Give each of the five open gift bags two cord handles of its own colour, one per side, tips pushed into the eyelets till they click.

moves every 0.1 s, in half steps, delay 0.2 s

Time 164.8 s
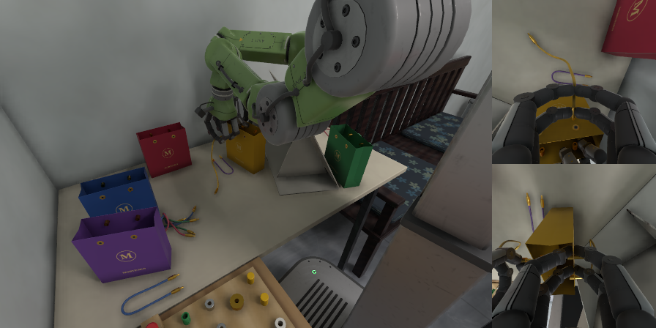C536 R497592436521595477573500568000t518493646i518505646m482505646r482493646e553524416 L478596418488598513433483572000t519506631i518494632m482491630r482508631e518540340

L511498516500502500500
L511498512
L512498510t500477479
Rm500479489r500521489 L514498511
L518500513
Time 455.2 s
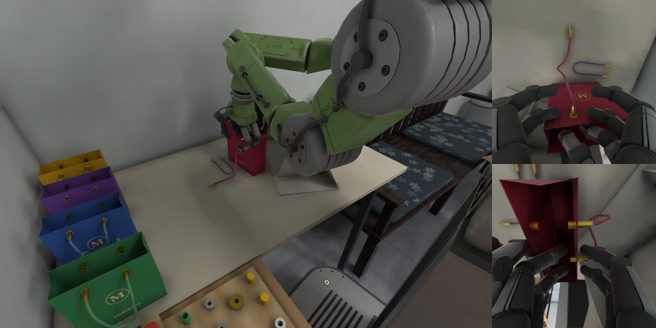C536 R507592422521595477577499564019t519482646i518517646m482517646r482483646e564527404 L492596410489598514437482576044t519530630i518470631m482470630r482529631e529549331

R493470512t499500500 L478466482498466499500
R482470524t499501500 L467474477497438498500r500502499
R471478538499500502500 L463488476496422495500
R465494549t500501500 L466500479496418495500r500502500
R469512542499500502500 L468506480497418493500
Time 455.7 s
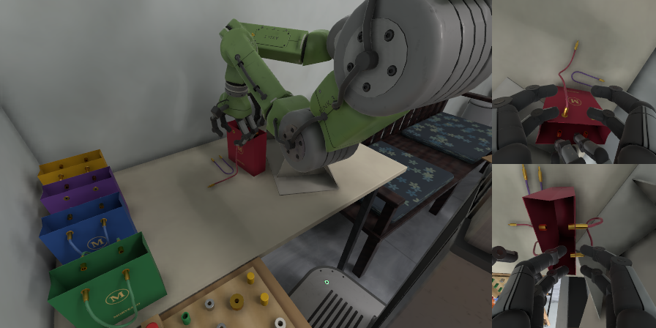C536 R504586426520595477577500564019t518482646i518517646m482517646r482483646e561524405 L487590406487599509416484552044t519530630i518470631m482470630r482528631e527547332

R480526528 L470504481499420494500
R493530512 L471504479499418494500
R499522502 L472506477499418494500
R503512499 L473508478502418494500
R504504498 L474512481503418495500
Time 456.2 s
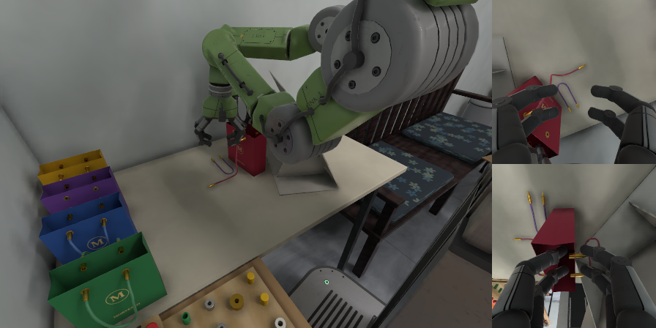C536 R498591434520595475577500564018t518483646i518517646m482517646r482483646e553519412 L478591400491600498403491479044t519530630i518470631m482470630r482529631e523547336

L476516485502420497500
L480520487502420497500
L486526489504418498500
L489532491506418499500
L492536495504418500500
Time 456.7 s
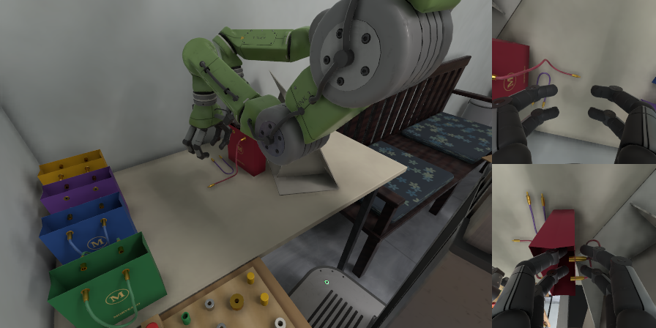C536 R498592434519595476577501564018t518483646i518517646m482517646r482483646e553520412 L471596396498600496443496418044t519530630i518470631m482470630r482529631e519548338

L494540494503418499500
L500546500503418499500
L505554503503418502500
L508558505503420502500
L512558507502424501500
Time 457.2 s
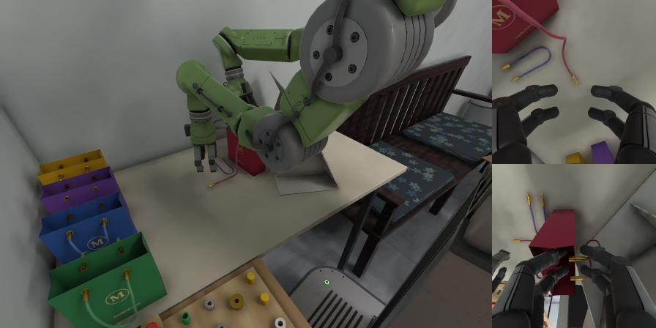C536 R498592434519595476577501564018t518483646i518517646m482517646r482483646e553520412 L469608395501600499516498401044t519530630i518470631m482470630r482529631e518550337

L512548507502436501500
L510536506502452501500
L506520502502474501500
hold
hold
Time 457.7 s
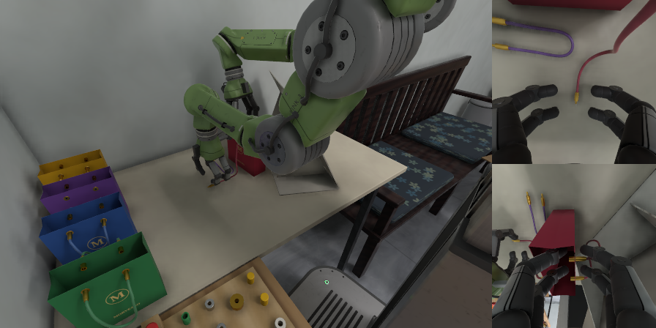C536 R498592434519595476577501564018t518483646i518517646m482517646r482483646e553520412 L472621397501600500567499426044t519530630i518470631m482470630r482529631e519551337

hold
hold
Rt500505500i500496500m500495500r500505500 L504504500499500502500t500494500i500505500m500505500r500495500
L507508500
Rt500505500i500496500m500495500r500505500 L510514499i500505500m500505500r500495500
Rt500505500i500496500m500495500r500505500 L512518500502500501500t500498500i500505500m500505500r500495500
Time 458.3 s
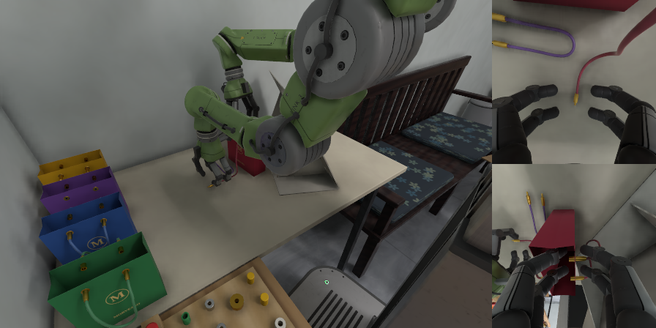C536 R498592434519595476577501564016t518484646i518517646m482517647r482484647e553520412 L472621397500600500568500427042t519529631i518471631m482471630r482528631e519551336

Rt500505500i500496500m500495500r500505500 L509520501i500505500m500505500r500495500
Rt500505500i500496500m500495500r500505500 L507518500t500498500i500505500m500505500r500495500
Rt500505500i500496500m500495500r500505500 L504514500t500497500i500505500m500505500r500495500
Ri500496500m500498500r500504500 L503510499t500496500i500505500m500504500r500495500
Rt500501499i500499500r500501499 L501508498t500496500i500505500m500504500r500495500
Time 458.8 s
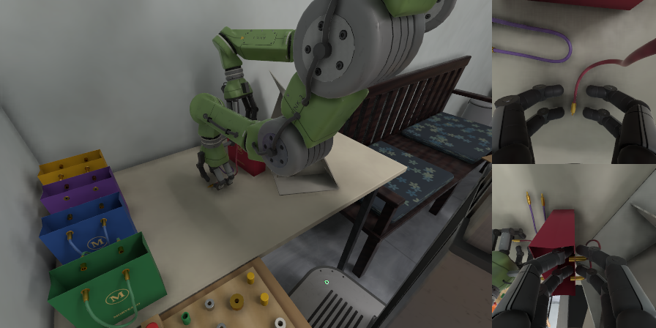C536 R498592434519595476577501564002t518492647i518510646m482509647r482492647e553520412 L474626398500600500568500427028t519523631i518479630m482479630r482520631e520552336

Rt500506497i500492496m500489495r500509495 L501508498499500502500t500496500i500505500m500504500r500495500
R503500499t500512493i500483491m500481490r500517490 Lt500496500i500505500m500504500r500495500
R501502498t500516492i500478488m500476487r500523487 Li500505500m500504500r500495500
Rr500522488 Lt500496500i500504500m500504500r500495500
Rm500478488 Lt500496501i500504501m500504501r500495501
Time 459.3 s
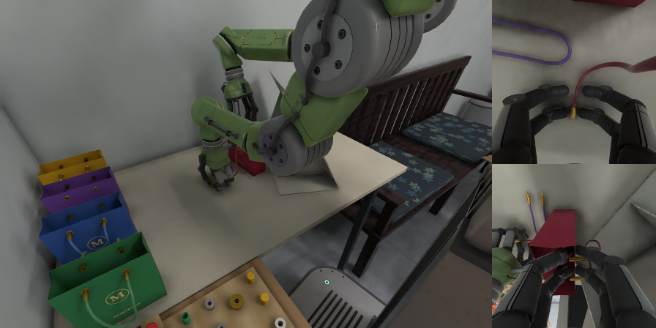C536 R498592434519595476577501564000t518495646i518508646m482507646r482494646e553520412 L474628398499600500568500427015t519517630i518486630m482485630r482513630e520552337

R503500499 Lt500496501i500504501m500504501r500496501
Lt500496500i500504500m500499500r500501500
Lt500496500i500505500m500499500
Lt500496500i500505500
Lt500496500i500504500
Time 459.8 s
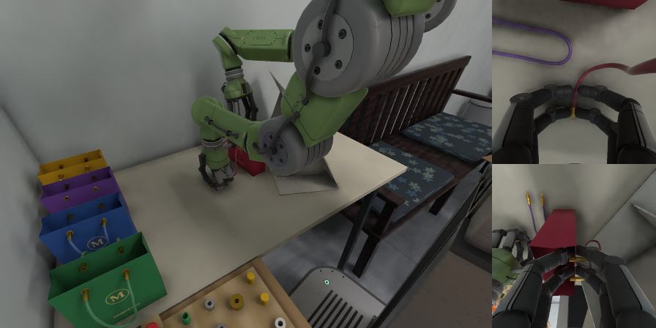C536 R498593434519595476577501564000t518496646i518508646m482507646r482495646e553520413 L474628398499600500568501427003t519511630i518492631m482489631r482509631e520552337

Lt500496500i500505500
Lt500497498i500505497m500505497r500495498
Lt500490493i500516489m500517490r500484491
Lt500486489i500522483m500521485r500479485
L502502497t500487491i500520485m500519488r500482488
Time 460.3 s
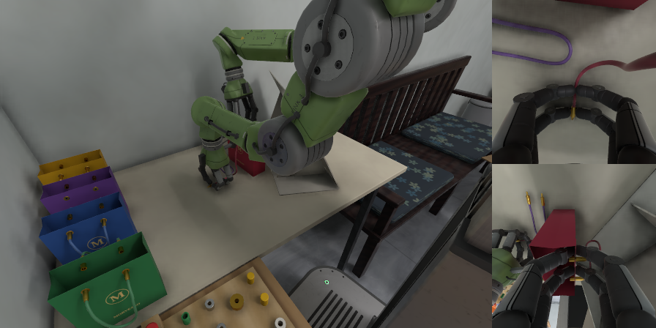C536 R498593434519595476577501564000t518496646i518508646m482507646r482495646e553520413 L474628398499600500568501427000t519509631i518494631m482489630r482510630e520552337

L499490494500502500500t500487491i500521485r500481487
L493474496500508500500t500486491m500520487
L486454503498528499500t500486490i500522484m500521486r500480486
L483444508497554498500t500485489i500523482m500522485r500479485
L483446513496572500500t500484488i500524481m500522484r500478484
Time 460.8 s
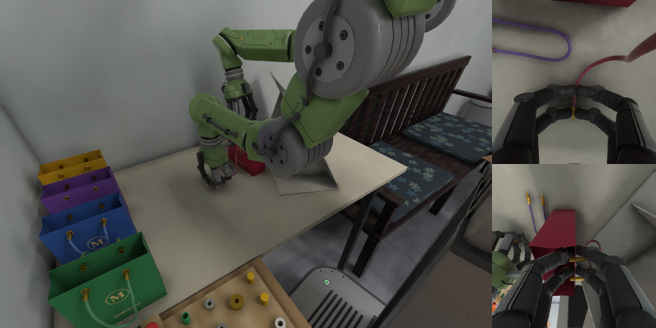C536 R498593434519595476577501564000t518496646i518508646m482507646r482495646e553520412 L473625397500600500564500423000t519508630i518495631m482490630r482508630e520552336

L483452515496580500500m500523483r500477483
L487456518496586500500t500483488i500525480m500524483
L488458519496586500500t500483487i500525479m500524482r500476482
L491462518496586500500i500526478m500525481r500475481
L493464515494586501500t500482486
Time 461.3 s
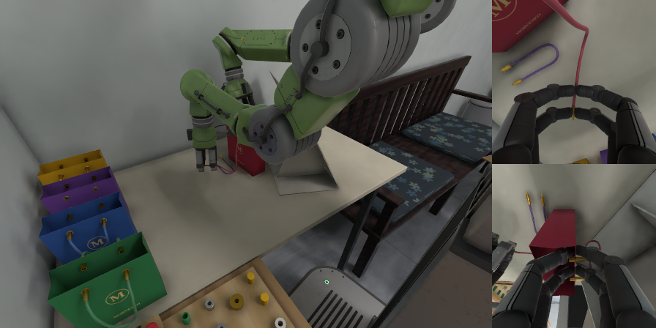C536 R498593434519595476577501564000t518496646i518508646m482507646r482495646e553520412 L468612401499600497499497400000t519508631i518495631m482491630r482509630e516549341

L498468515494586501500i500527477m500526480r500474480
L500472514496586502500t499481485i500528476m500527479r500473479
L503476514495586504500
L508478514495586504500
L510480514498586503500
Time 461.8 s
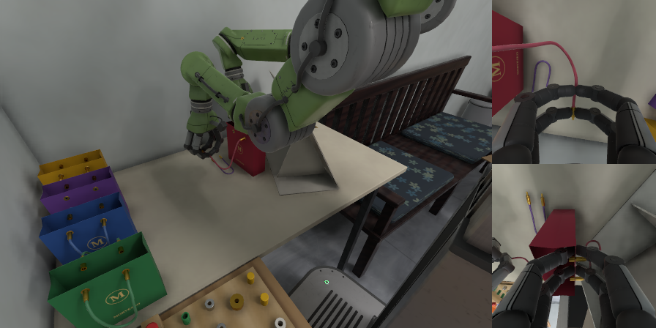C536 R498593434519595476577501564000t518496646i518508646m482507646r482495646e553520412 L466603405495600496428493431000t518508631i518495631m482490630r482508630e514546345

L512484515500586504500t501481485r500473478
L516488512500586504500
L514488511500584504500
L516488512501586506500
L518490513503586507500
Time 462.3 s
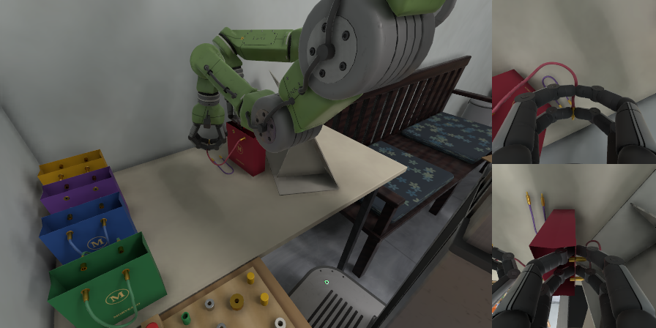C536 R498593434519595476577501564000t518496646i518508646m482507646r482495646e553520412 L469599410489599501401489503000t518507631i518495631m482490630r482508630e517546344

L523490517501586506500
L528490520502580504500
Rr500521490 L530492524503556502500
L528498520502530501500
L519498512500512500500
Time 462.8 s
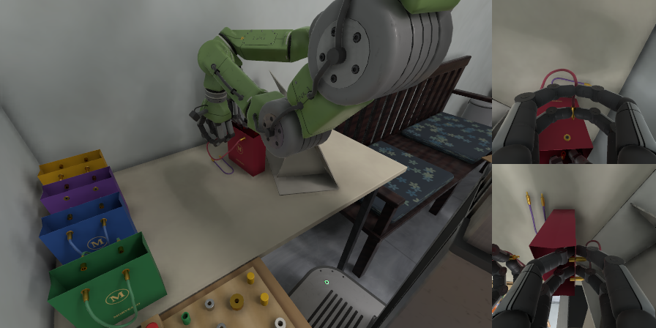C536 R498593434519595476577501564000t518496646i518508646m482507646r482495646e553520412 L474597415489599512430484570000t518507631i518495631m482490630r482508630e520547341

hold
hold
hold
hold
hold
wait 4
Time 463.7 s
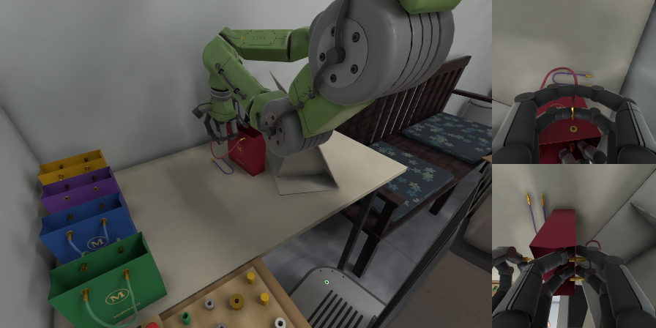C536 R498592434519595476577501564000t518496646i518508646m482507646r482495646e553520413 L477596417490599513436483575000t518507631i518495631m482490630r482508630e521546342

hold
hold
hold
hold
hold
hold
hold
hold
hold
hold
Lm500528478
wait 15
Li500528475
hold
hold
Rt500513493r500521488
hold
hold
hold
hold
hold
L505498503502502501500t500479483i500531472m500530474r500470475
L509498508t500478481i500532468m500532471r500469472
L513498513502504501500t500477480i500533467m500532470r500468471
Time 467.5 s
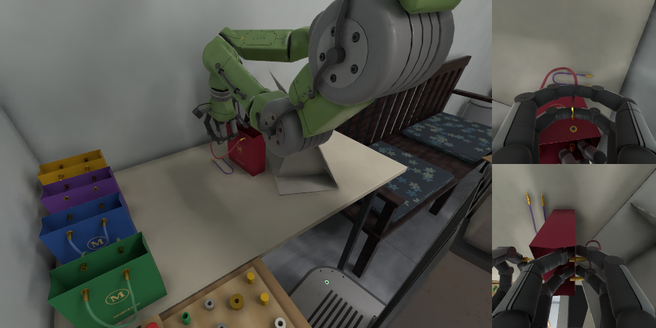C536 R498592434519595476577501564000t518496646i518508646m482507646r482495646e553520412 L477596417490599513436483575000t518507630i518495631m482490630r482508630e521546342

L515498514m500533470
L516498512
L514498511
L514498509
L515498510
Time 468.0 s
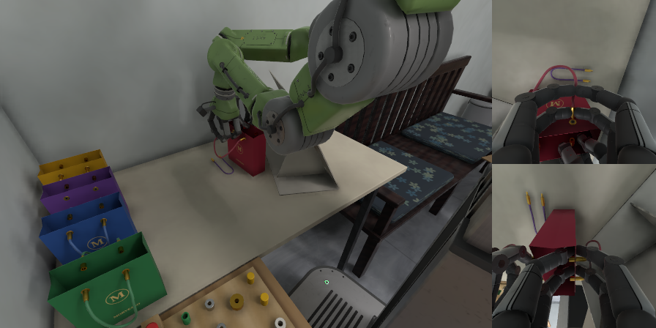C536 R498592434519595476577501564000t518496646i518508646m482507646r482495646e553520412 L480596420489598514438482577000t518507631i518495631m482490630r482508630e521546343

L519498512
L519500515
Rm500476487r500519490 L519500515
L519500512
hold
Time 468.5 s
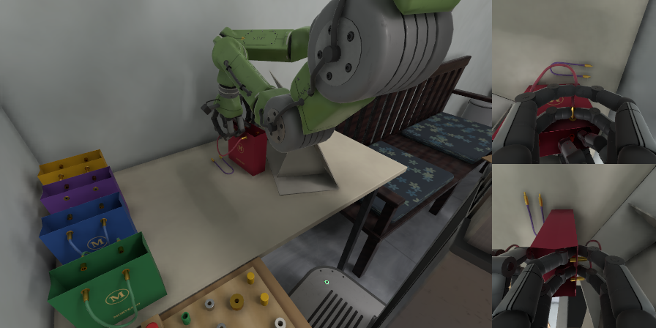C536 R498593435520595476577500564000t518497645i518509646m482509647r482496645e553520413 L483596422489598514438482577000t518507631i518495631m482490630r482508630e522546344

Rt500512493r500519489 L512502507
hold
hold
hold
L508502503
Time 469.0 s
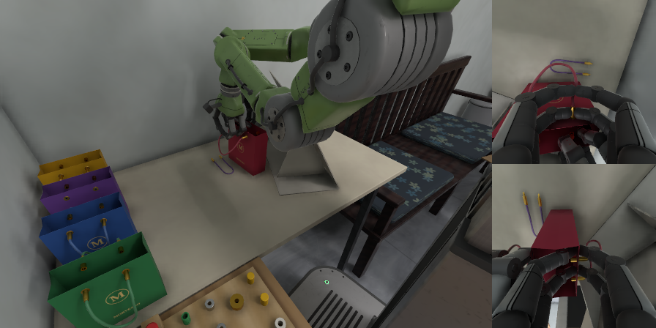C536 R499593435520595476577500564000t518498645i518510646m482510647r482498645e553520413 L484595423489598514438482577000t518507631i518495631m482490630r482508630e522546345

L503502499t500478481i500532469m500532472r500469473
L499504497t500479482i500531471m500531474r500470475
L498502496t500479483i500531472m500530475r500471476
L499502497499500502500t500480483i500530472
Ri500478489m500476488r500520488 L501500498i500530473m500529476r500472477
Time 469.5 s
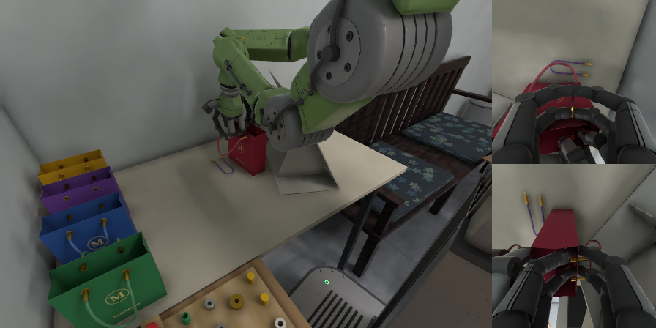C536 R498593435520595476577500564000t518498645i518510646m482509647r482497645e553520413 L483596423490598514438482577000t518507631i518495631m482490630r482508630e522546344

hold
Lt500480484m500529477
Li500529474r500472478
L501498498500500500500
hold
hold
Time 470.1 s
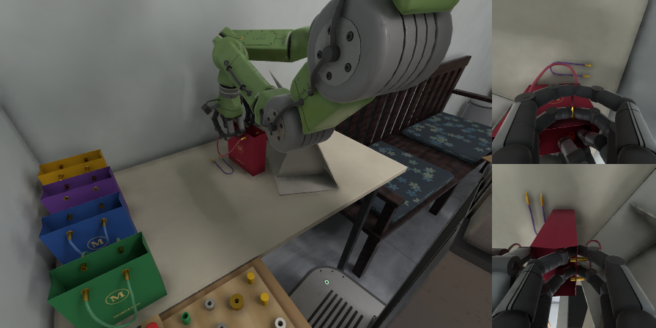C536 R498593434520595476577500564000t518497645i518509646m482509646r482496645e553520413 L483596422489598514438482577000t518507631i518495631m482490631r482508630e522546344

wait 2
Lr500472477
hold
Rt500513493m500478489
Rr500520488
Rt500507496i500488495m500488495r500511494 Lt500482485i500527476m500527478r500474479
Rt500500499i500499500m500499500r500501500 Lt500493492i500514487m500515488r500487489
Rt500498500i500501500m500502500r500498500 Lt500506498i500494497m500498497r500504498
Rt500498500i500502500m500502500r500498500 Lt501512500i500485499m500490499r500512500
Rt500498500i500502500m500502500r500498500 Lt501513501i500483501m500488501r500513501
Rt500498500i500502500m500502500r500498500 Lt500508501i500488502m500489502r500510502
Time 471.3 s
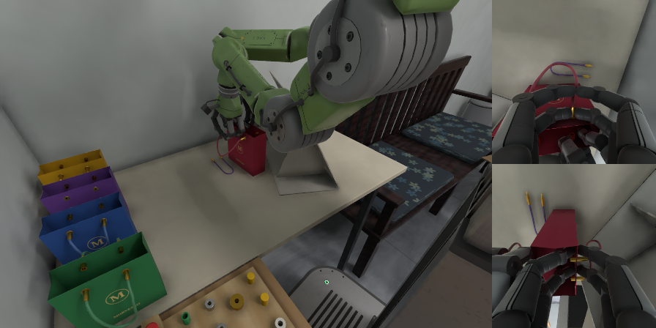C536 R498592434520595476577500564000t518495645i518511646m482510647r482495646e553520412 L483596422489598514438482577000t518509629i518494630m482490630r482509629e522546344

Rt500491501i500507500m500507500r500491500 Lt500502500i500496501m500492501r500504501
Rt500485501i500513500m500512500r500485501 Lm500498500
Rt500487501i500511500m500510500r500486501 Lm500501500r500499500
Rt500492500i500505500 Lm500503500
Rt500496500
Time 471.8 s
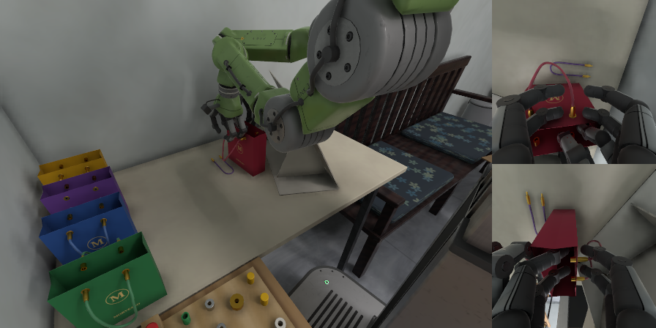C536 R498593434519595476577501564022t518483646i518520646m482519647r482483646e553520412 L483596422489598514438482577025t519520630i518479631m482477630r482521631e522546344

Rt500497500
hold
Rt500498501
hold
hold
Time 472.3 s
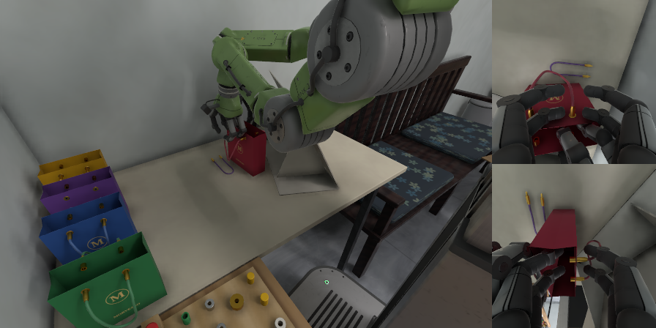C536 R498593434519595476577501564030t518477646i518523646m482523647r482477647e553520412 L482596422489598514438482577025t519520630i518480631m482480630r482520631e522546344

L499494497
L495484492496502500500
L490470486495494497500
L486456481494478494500
R503490499t500501500 L485454471495460490500
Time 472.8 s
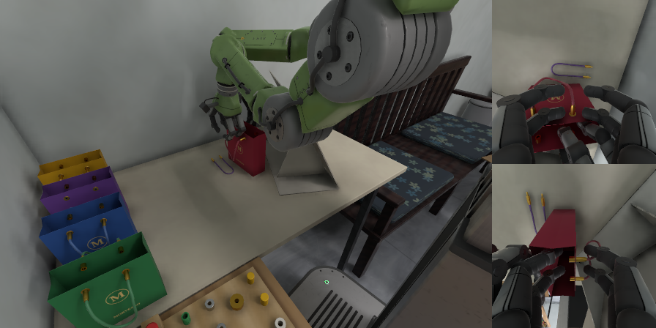C536 R498593434519595476577501564031t518476647i518523646m482523647r482477647e553520412 L482594421490599513438484577025t519520630i518480631m482480630r482520631e521546344

R503470499 L489460469496440488500
R503444499 L496468469499426487500
R505420503501500503500 L505474473502422489500
R508402514501502506500 L517482477504422490500
R511390531502504511500 L530490486505422492500
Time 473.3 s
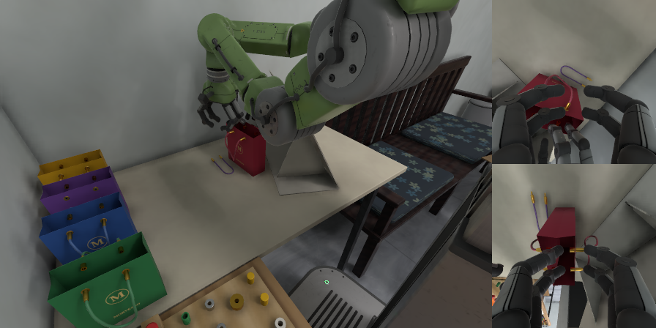C536 R497584434519595476577501564030t518477647i518523646m482523647r482477647e553519412 L479584414496600507408493538025t519520630i518480631m482480630r482520630e519543345

R513382546504506517500 L542498498508424495500
R516380550505508518500e524438518 L547504504508432498500
R520382555505508518500e526436519 L551504509508438498500
R531390560507508519500e530444519 L550506510507440500500
R547410568508510517500 L546508510507446500500
